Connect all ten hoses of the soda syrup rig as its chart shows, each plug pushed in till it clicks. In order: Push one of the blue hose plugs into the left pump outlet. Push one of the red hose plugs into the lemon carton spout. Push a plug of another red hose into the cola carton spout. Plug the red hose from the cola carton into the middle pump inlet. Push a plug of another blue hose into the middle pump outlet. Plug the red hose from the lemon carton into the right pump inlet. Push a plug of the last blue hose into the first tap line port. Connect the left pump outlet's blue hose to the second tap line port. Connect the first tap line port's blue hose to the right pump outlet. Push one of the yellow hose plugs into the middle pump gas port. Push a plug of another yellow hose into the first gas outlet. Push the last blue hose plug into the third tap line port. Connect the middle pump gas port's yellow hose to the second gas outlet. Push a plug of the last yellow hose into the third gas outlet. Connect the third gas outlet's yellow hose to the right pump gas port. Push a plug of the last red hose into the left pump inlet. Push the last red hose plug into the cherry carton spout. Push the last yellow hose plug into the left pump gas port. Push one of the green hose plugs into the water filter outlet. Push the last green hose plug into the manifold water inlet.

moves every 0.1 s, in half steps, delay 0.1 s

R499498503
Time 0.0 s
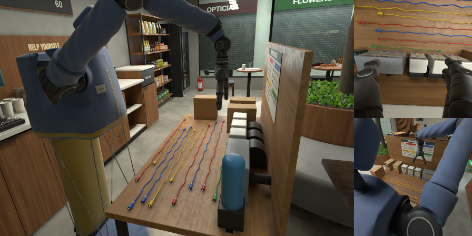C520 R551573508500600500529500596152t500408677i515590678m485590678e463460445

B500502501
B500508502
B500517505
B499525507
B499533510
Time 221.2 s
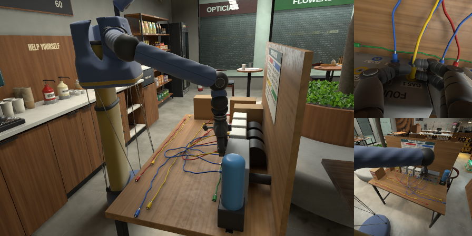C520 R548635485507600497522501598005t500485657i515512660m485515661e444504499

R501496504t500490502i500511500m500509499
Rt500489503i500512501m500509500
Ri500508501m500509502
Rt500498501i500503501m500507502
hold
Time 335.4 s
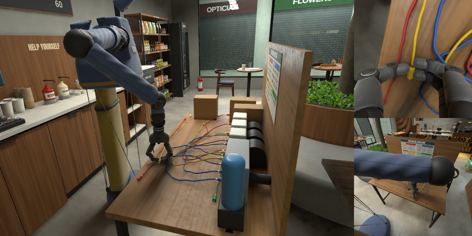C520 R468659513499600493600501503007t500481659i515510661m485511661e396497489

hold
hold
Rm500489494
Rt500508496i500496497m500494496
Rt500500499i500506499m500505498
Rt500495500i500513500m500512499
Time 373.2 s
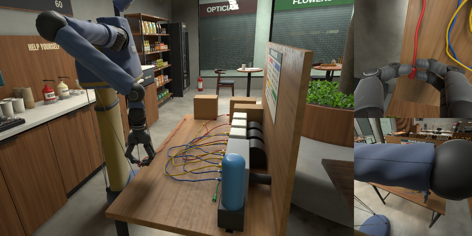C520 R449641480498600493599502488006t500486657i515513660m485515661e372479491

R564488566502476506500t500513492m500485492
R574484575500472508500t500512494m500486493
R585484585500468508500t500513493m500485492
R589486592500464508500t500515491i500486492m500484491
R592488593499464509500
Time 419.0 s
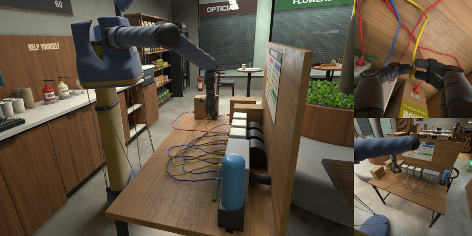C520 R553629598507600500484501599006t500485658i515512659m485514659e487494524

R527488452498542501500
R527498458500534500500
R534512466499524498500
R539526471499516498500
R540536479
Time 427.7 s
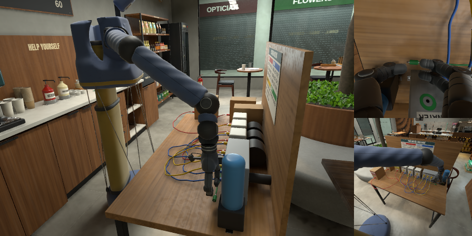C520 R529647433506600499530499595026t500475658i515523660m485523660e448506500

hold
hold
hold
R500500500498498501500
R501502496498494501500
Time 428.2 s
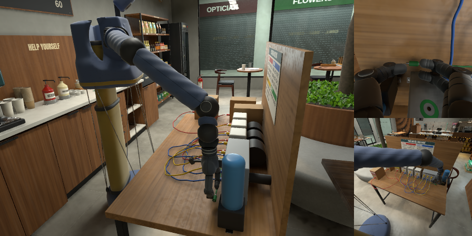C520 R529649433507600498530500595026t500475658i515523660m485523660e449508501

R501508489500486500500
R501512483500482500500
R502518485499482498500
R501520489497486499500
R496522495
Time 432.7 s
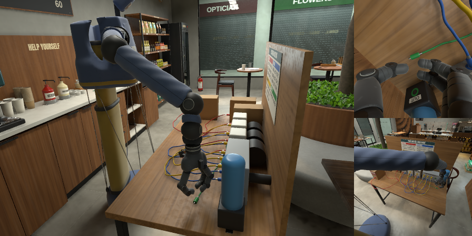C520 R512645429503600494584501554019t500479659i515520660m485520660e432505495

R499484511500556500500
R499486511500554500500
R501488510501548502500
R503492510501542502500
R500498508500534500500
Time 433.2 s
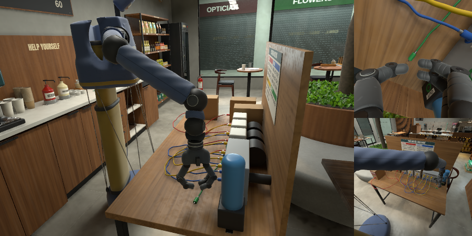C520 R513642431500600494600501508019t500479659i515520660m485520660e433505495

R498506507500524500500
R497520505500514500500
R499530504500508500500
R499528503
R497520505
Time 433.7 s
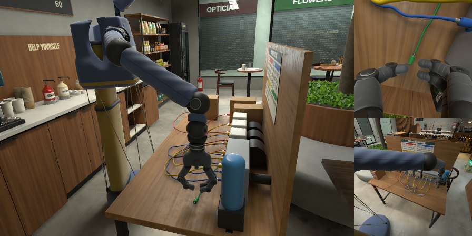C520 R513646432498600494599501488019t500479659i515520660m485520660e436508496

hold
R497498503
hold
R497496503
hold
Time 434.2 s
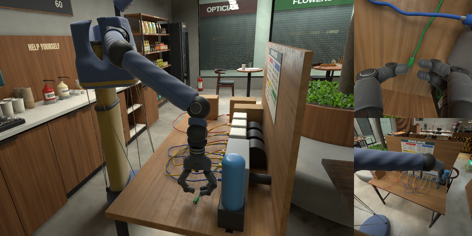C520 R513649432498600494599501488019t500479659i515520660m485520660e437510497

hold
hold
R499498503
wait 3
R497498503498504501500
R495504506498508501500
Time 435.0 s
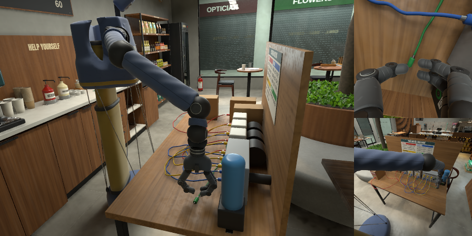C520 R513650432498600494599501488019t500479659i515520660m485520660e437510497

R494514508500512500500
R495520510500516500500
R495524510498518501500
R495524510498516501500
R495524506e530526516
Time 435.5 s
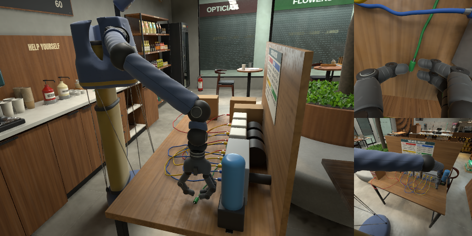C520 R513654433497600494597502476019t500479659i515520660m485520660e439513498

R495522504499504498500e529522514
R497518503e527528513
R497510503e525524513
R497506505e524522511
Ri500501502e524520511
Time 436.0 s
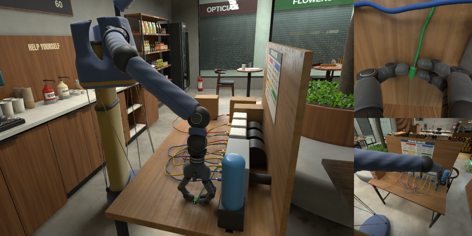C520 R512660433497600493596501471018t500479658i515519658m485520660e441516499

hold
Ri500502503
Rt500504501i500498502m500496500
Ri500497502m500495500
Rt500504501
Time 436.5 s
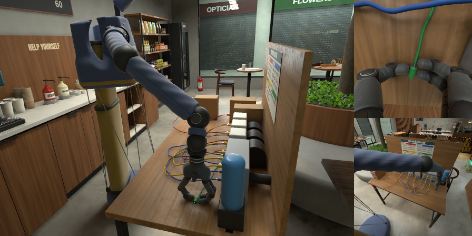C520 R512660433497600494596501471016t500481658i515519658m485519660e441516499

Rt500503501i500497502m500495500
Rt500498501i500497502m500495500
Rt500498500m500500499
Ri500496501m500501499
hold
Ri500497501
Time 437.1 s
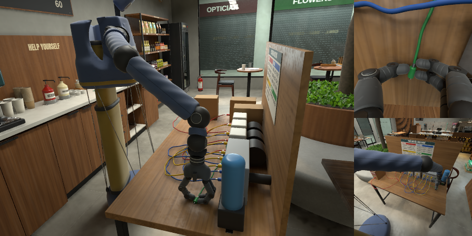C520 R513660433498600494596501471011t500481658i515515659m485515660e441516499

Ri500497502
hold
R495504504t500503499i500499500m500497499
Rt500508497i500496499m500494498
Rt500511495i500494497m500491496
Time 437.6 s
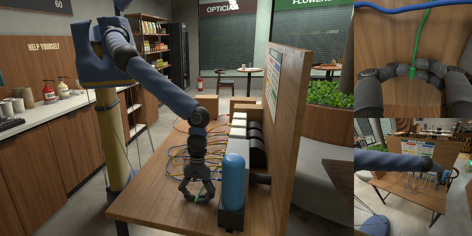C520 R513660434498600494596500471011t500481658i515513658m485516660e441516499

R495502504
R495498504
R495492504t500509496
R495480504i500493498
R495468506
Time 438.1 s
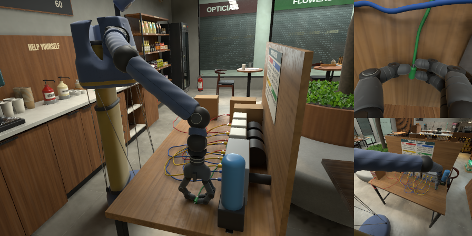C520 R513660433497600493596501471007t500484657i515513658m485515659e441516499

R497462505
R495464504
R497472503
R499482503
R499490503
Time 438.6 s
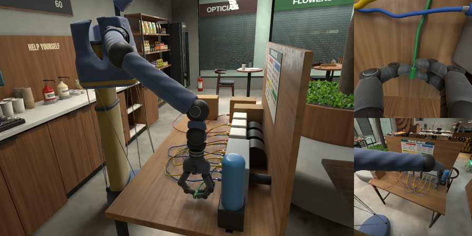C520 R512653434497600493596501472007t500485657i515513659m485515660e437511497

hold
hold
R495494497t500511494i500490495m500489494
R492492488498500501500t500517489i500485492m500484491
R487490471497500503500t500518489m500483491
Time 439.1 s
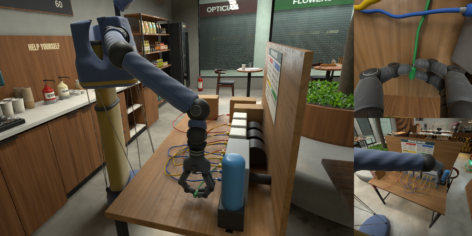C520 R512652433497600493596501472007t500485657i515513659m485515660e437511497

R482488457496502501500i500485492
R478484442494502502500
R472482429492502502500i500484491m500482490
R473482427492502502500
R471480427493502504500
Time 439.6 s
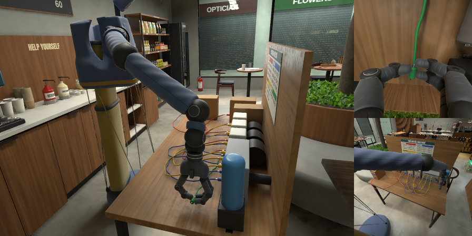C520 R508650420495599490596502471006t500486657i515513659m485515660e442513499

R469478428491502505500e584556549
R468474430489500505500e581560552
R466464431487500504500e564556545
R466458437487498504500e545552536
R461454443485498507500e527542525
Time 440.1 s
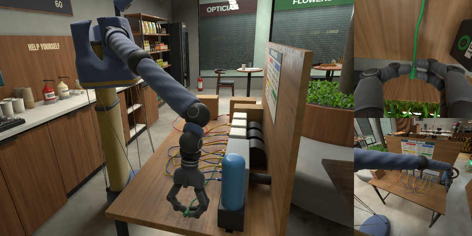C520 R501645399492598483595503469005t500486657i515513659m485515660e456522507

R461452447483496507500e517542520
R462446451481494506500e509536516
R457444455479494507500e486490490
R456440461479494507500e458446465
R452432467479494507500
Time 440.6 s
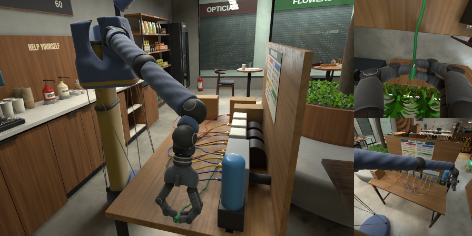C520 R493634382487594470596504473006t500486657i515513659m485515660e458525509

R454426473479492507500
R452420475480492508500
R462416480481494506500
R468410485483494505500e441466479
R469404493485496505500e431476482
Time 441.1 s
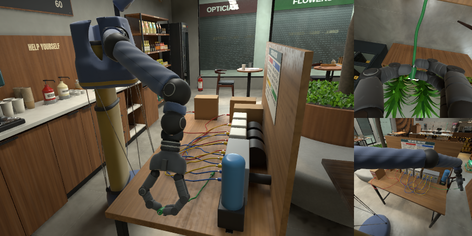C520 R483615372484587452597506478005t500486657i515513659m485515660e432501494

R469398501487496504500e428480485
R469390510489498504500
R472386519490498503500
R477384526493500504500
R478384530495500504500
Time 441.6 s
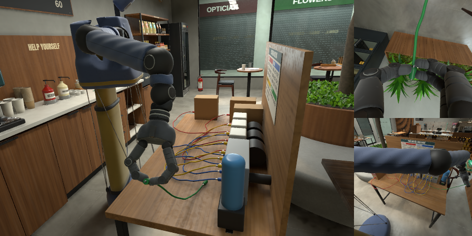C520 R476588371483580442598506480005t500486657i515513659m485515660e406493489

R483386533495502504500
R480394531495502504500
R488430523
R493468513
R499490509
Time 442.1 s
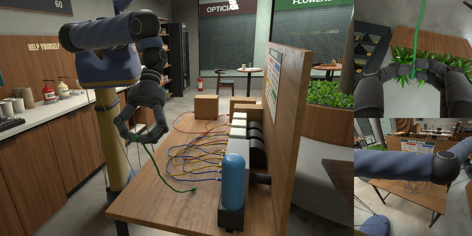C520 R470562378482577438598506480005t500486657i515513659m485515660e392491488

R500494506
R498492507498500501500
R496490508
R494488508
R494490508
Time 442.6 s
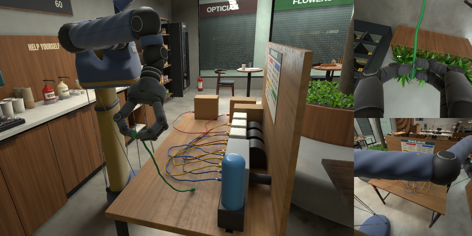C520 R470561379482576438598507480005t500486657i515513659m485515660e392491488

R496492508
R498492507
R498490507
R496490508
R496490508
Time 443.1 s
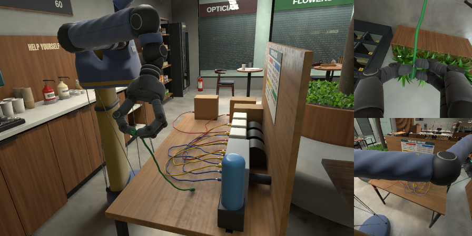C520 R470559379481576438598507480005t500486657i515513659m485515660e391491489

R496490508
R496490508
R496490508
R498490507
R498490507
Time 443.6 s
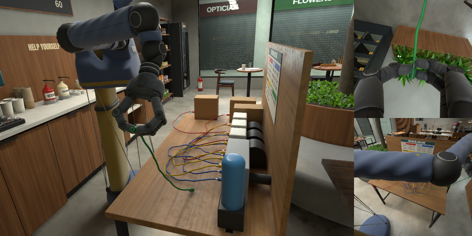C520 R469558380482576438598507480005t500486657i515513659m485515660e391491489

R495490506
R495490506
R496490508
R496490508498500501500
R496490508
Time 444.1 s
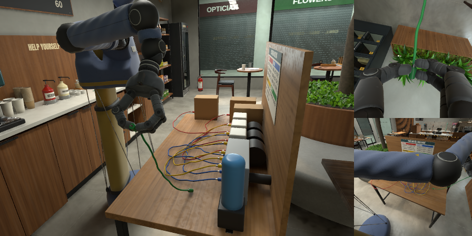C520 R469556381482576438598507480005t500486657i515513659m485515660e390491489

R496490508
R496490508
R496492508
R496492508
R496490508
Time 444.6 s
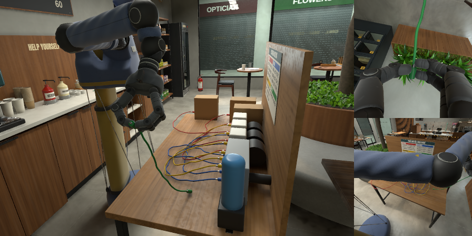C520 R469555382481576437598507480005t500486657i515513659m485515660e389491489

R495490506
R495490506
R494490506
R494492506
R494492506e508492500
